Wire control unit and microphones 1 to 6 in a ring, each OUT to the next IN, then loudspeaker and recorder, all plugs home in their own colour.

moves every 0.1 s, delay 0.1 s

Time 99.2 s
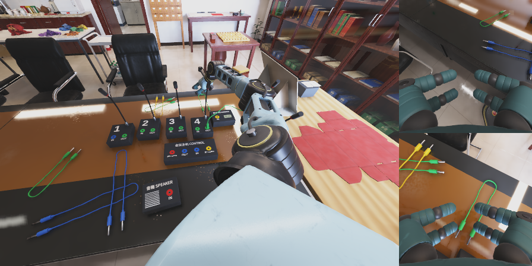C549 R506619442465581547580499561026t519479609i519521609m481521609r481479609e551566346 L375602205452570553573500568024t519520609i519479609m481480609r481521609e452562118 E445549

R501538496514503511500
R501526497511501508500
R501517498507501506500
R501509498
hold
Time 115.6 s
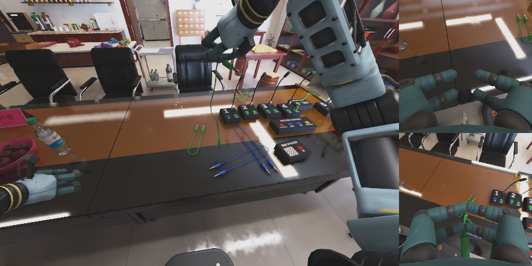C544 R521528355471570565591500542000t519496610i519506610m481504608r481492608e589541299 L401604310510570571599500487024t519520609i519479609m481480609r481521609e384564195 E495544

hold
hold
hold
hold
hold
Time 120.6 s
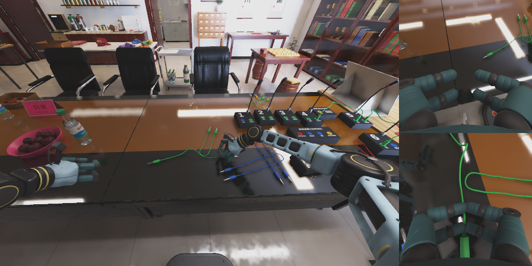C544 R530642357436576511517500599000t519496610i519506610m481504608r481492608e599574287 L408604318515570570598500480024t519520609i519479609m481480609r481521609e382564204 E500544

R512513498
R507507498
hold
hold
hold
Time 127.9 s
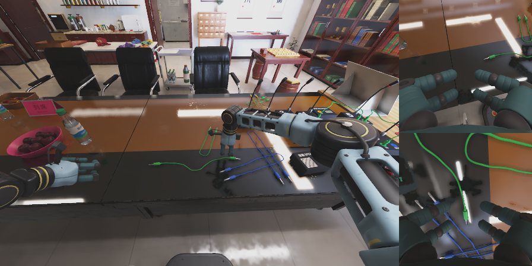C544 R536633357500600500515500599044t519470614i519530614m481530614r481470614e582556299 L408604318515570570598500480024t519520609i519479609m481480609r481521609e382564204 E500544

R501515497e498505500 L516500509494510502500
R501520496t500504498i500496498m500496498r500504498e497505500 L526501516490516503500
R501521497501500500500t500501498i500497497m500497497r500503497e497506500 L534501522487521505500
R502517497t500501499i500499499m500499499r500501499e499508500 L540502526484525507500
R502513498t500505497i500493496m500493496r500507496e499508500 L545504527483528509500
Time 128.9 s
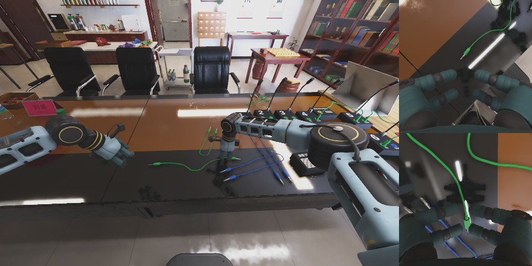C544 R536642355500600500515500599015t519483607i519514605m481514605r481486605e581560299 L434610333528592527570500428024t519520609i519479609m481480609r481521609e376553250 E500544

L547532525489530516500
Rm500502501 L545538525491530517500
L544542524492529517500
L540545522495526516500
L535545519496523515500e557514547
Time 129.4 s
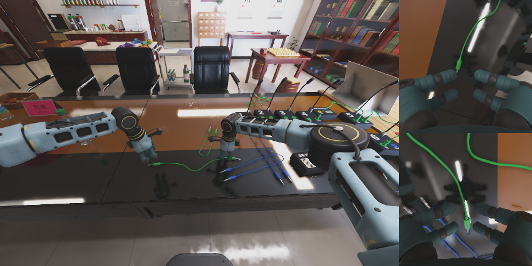C544 R536642355500600500515500599024t519480609i519520609m481520609r481480609e581559299 L451624342513599504536499407024t519520609i519479609m481480609r481521609e393550281 E500544

R500499498 L526542514498518511500e547514534
L518538509499513508500
L510530505
L504521502501504502500
L501512500
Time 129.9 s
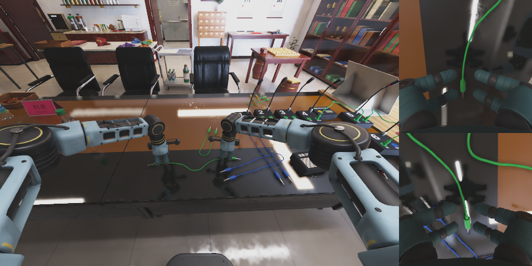C544 R536642355500600500515500599024t519480609i519520609m481520609r481480609e581559299 L460639347500600499515499401024t519520609i519479609m481480609r481521609e411555294 E500544

hold
L500502499
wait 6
L501499499
hold
hold
R501503498500496500500t500501500i500499500m500499500r500501500 L500506500500499501500t500499500i500501500m500501500r500498500
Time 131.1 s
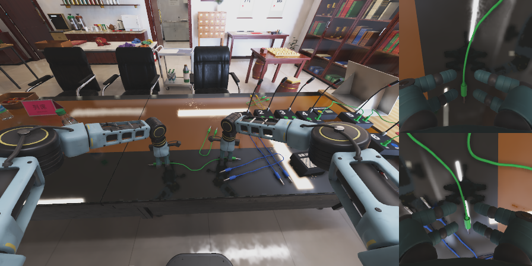C544 R536642355500600500515500599024t519480609i519520609m481520609r481480609e581559299 L460642348500600500514500401024t519520609i519479609m481480609r481521609e412557295 E500544

R501507498500492500500t500504498i500495497m500495497r500505497 L499513501t500497498i500505497m500505497r500494497
R501515498500491500500t500501499i500498499m500498499r500502499 L499519501t500499500i500502499m500502499r500498499
R501521498500492500500t500504498i500494497m500494497r500506497 L499521501501499500500t500496498i500506497m500506497r500494497
R501522498t500500501i500499501m500499501r500501501 L500519500t500500501i500500501m500500501r500499501
R501519498t500504499i500495498m500495498r500505498 L500515499t500497499i500505498m500505498r500495498
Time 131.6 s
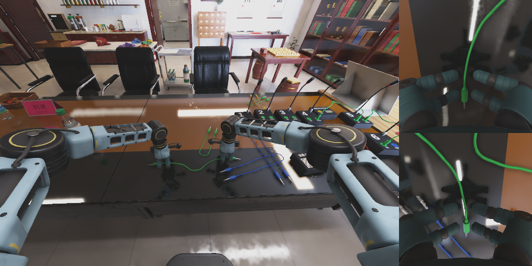C544 R536646355500600500507500600019t519482608i519517607m481517607r481483607e580561299 L460647348500600500515500401019t519518608i519483607m481483607r481517608e413560296 E500544

R500514499t500500501i500500501m500500501r500500501 L500511499t500500501i500500501m500500501r500500501
R500510499t500504498i500495498m500495498r500505498 L500507499t500496499i500505498m500505498r500495498
Rt500500501i500502502m500502502r500498502 L500504499t500500501i500500501m500500501r500499501
Lt500500501i500499502m500498502r500502502
Rt500498502
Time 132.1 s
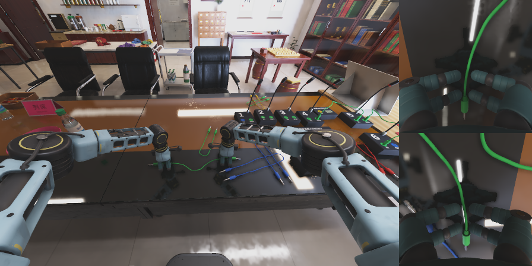C544 R536652355500600500505500600011t519486607i519513606m481513606r481487607e579565299 L460651348500600500516500401012t519515608i519487606m481487606r481512607e414562296 E500544

Rt500504502i500497502m500497502r500503502 Lt500496501i500503502m500503502r500497502
Rt500504501i500496501m500496501r500504501
Rt500504501 Lt500495500
Rt500505500i500495500m500495500r500505500 Lt500495500i500505500m500505500r500495500
Rt500505500i500495500m500495500r500505500 Lt500495500i500505500m500505500r500495500
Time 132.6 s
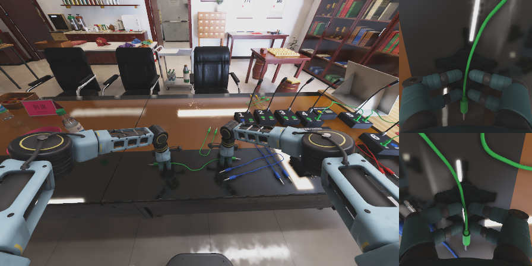C544 R536651355500600500505500600007t519489609i519512609m481512609r481489609e579565299 L460651348500600500516500401007t519512609i519488609m481488609r481511609e415563296 E500544

Rt500505500 Lt500495500i500505500m500505500r500495500
Rt500505500i500495500m500500501r500500501 Lt500495500i500505500m500505500r500495500
Rt500501499i500498499m500498499r500502499 Lt500495500i500505500m500501500r500499500
Rt500504496i500493495m500493495r500507495 Lt500495499i500506499r500500499
Rt500507494i500489491m500488491r500511491 Lt500496499i500504499
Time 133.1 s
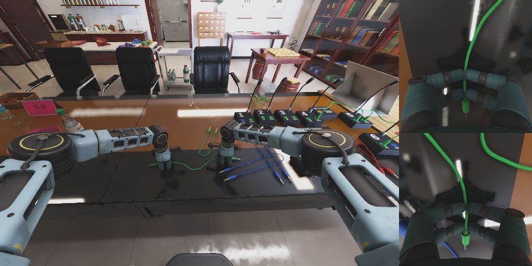C544 R536651355500600500505500600000t519493610i519509610m481509610r481491610e579565299 L460651349500600501516501401000t519506610i519492610m481491610r481508610e415562296 E500544

Rt500508494i500487491m500488491r500512491 Lt500496497i500506496m500506496r500494496
Ri500488491 Lt500494494i500510492m500510492r500489492
Lt500491492i500513488m500513489r500486489
Li500513489r500487490
Lt500492493m500513490
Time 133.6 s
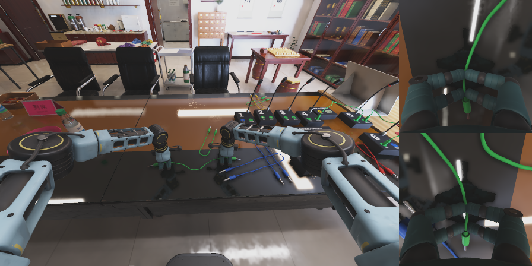C544 R536652355500600500505500600000t519494608i519507608m481508608r481492608e579565299 L460651349500600501516501401000t519505610i519493610m481492610r481507609e414563296 E500544

hold
hold
R501487499500500501500 L500487499t500493495i500511492m500511492r500489492
R501473498500502502500e510485499 L501473498500501498500t500492494i500512491m500512491r500488491
R501458495500508506500t500506496i500491494m500490493r500510493e521477496 L504456495501503492500i500511492m500511492r500489492
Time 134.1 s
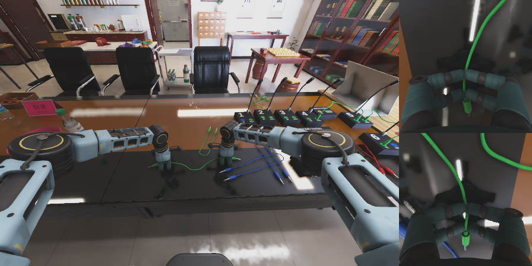C544 R536651355500600500505500600000t519494608i519507608m481508609r481492609e579565299 L460651348500600500516500401000t519505610i519493609m481492610r481507609e414562296 E500544

R500450490501515511500t500503498i500495496m500493496r500507496e532473491 L508446491502506485500t500493495i500510493m500510493r500490493
R500449487502521516500t500504497i500493495m500492495r500508495 L510442487503509478500t500493494i500511491m500511491r500489491
R500452485504526519500t500505497m500491494r500509494 L512442484502511472500t500492493i500512490m500512490r500488490e461488474
R501457485506528520500t500506496i500491493m500489493r500510493 L513444483502512469500m500513490
R502461484507529521500t500506495i500490492m500488491r500511491 L514447482501512467500
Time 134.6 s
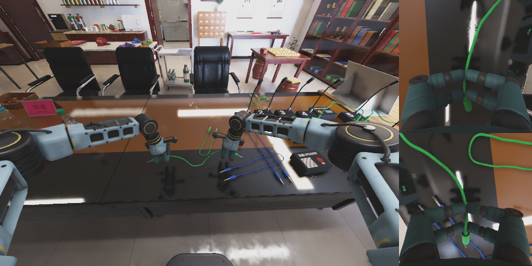C544 R536634352486599504525499597000t519494608i519507608m481508609r481492609e592555294 L463632345520598502508500400000t519505610i519493609m481492610r481507609e402556289 E500544

R503463483509530521500t500507495i500489492r500512491 L514450482500509465500
R503465482510530520500 L513454483500505464500
R503465481513528520500 L512459484500498464500
R503465479515526521500 L511465486501492465500
R503466474519521522500 L509472488502484468500
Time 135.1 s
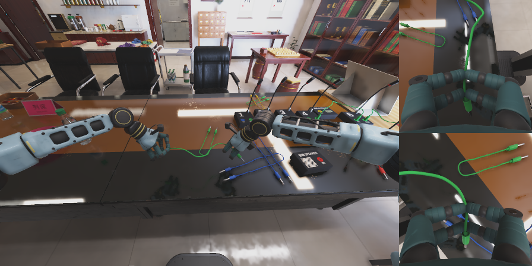C544 R536619346466590528561499579000t519494608i519507608m481508609r481492609e610551281 L469612338561579498498500400000t519505609i519493609m481492610r481507609e390557278 E500544

R503467470522515524500 L508480490503479471500
R502471466524506525500 L506486491504474474500
R501475464525498526500 L506490492506472477500
R500481463524491525500 L505492492507470478500
R501486464523486524500 L505493492508471479500
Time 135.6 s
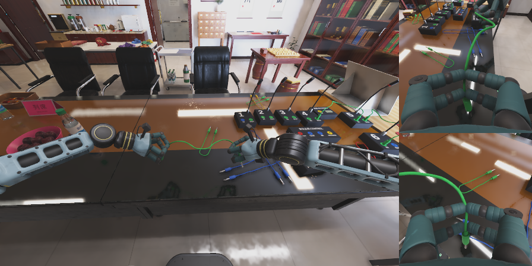C544 R537606336449563559575500566000t519494608i519507608m481508609r481492609e625555258 L473603335584549522525500403000t519505609i519493610m481492610r481507609e381562263 E500544

R501490467519485521500 L504494491509473482500
R502494472516485518500 L503496492509475485500
R501495476513487516500 L503496492510476487500t500492494i500512491m500512491r500488491e499527476
R501497480511489514500 L502497492510476487500e503534478
R502497484509491513500 L502496492511477488500t500492493i500513490m500513490r500488490
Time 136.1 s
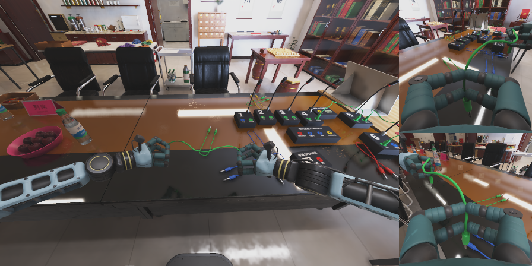C544 R537600325425529559562500578000t519494608i519507608m481508609r481492609e629558241 L475601333579525557558500419000t519505609i519493610m481492610r481507609e377566253 E500544

R501498488507493510500t500506496i500491493m500489492r500511492 L501496493510479489500
R501498491505495507500t500504498i500494496m500492495r500508495 L501496494509483491500
Rt500503498i500496497m500494496r500506496 L501497495507488494500
L501498496505493496500t500493495i500510492m500510492r500490493
L501499497503496498500t500496497i500507495m500507495r500493496
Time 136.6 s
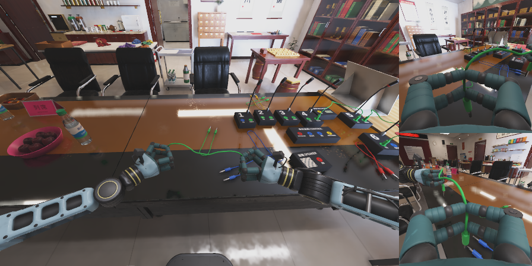C544 R537600320417514554555500584000t519494609i519507609m481508609r481492609e629558239 L475599332563507577578500437000t519505609i519493610m481492610r481507609e379577247 E500544

L500499498
hold
Lm500507495r500493495
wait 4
R499499499
hold
hold
R499500499
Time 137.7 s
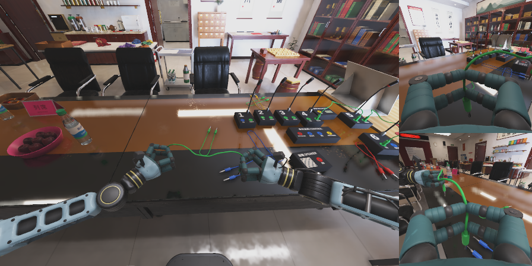C544 R537599320417513554554500584000t519494609i519507609m481508609r481492609e629558239 L475599331560504580580500440000t519505609i519493610m481492610r481507610e379579247 E500544

hold
hold
hold
hold
B502497499
B505491498
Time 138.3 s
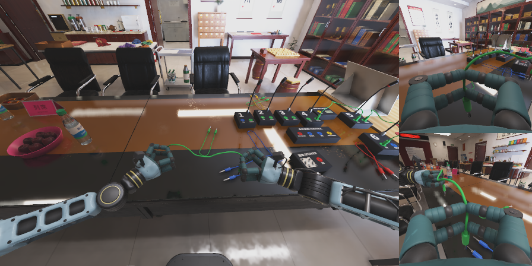C544 R537600320417513554554500584000t519494609i519507609m481508609r481492609e629558239 L475599331560504580580500440000t519505609i519493610m481492610r481507610e379579247 E500544

B509484497
B513477495
B517470493
B520463492
B523457491
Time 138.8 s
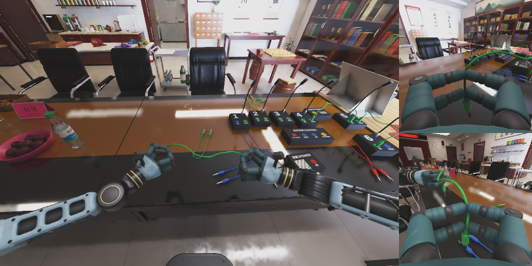C544 R537599320417513554554500584000t519494609i519507609m481508609r481492609e630559240 L476599331560503580580500440000t519505609i519493610m481492610r481507610e380579247 E500544

B526452490
B529448489
B531445488
B533441488
B534439487
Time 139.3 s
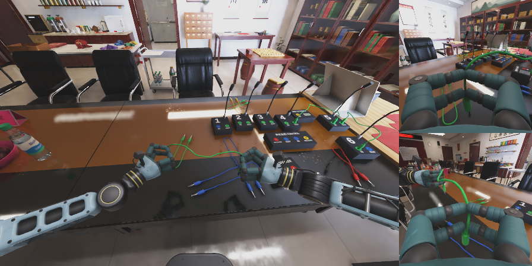C544 R537600320417513554554500584000t519494609i519507609m481508609r481492609e629558240 L475599331560504580580500440000t519505609i519493610m481492610r481507610e380579247 E500544

R501499499 B535438487
B535437486
B534437487
B533439487
B532442487
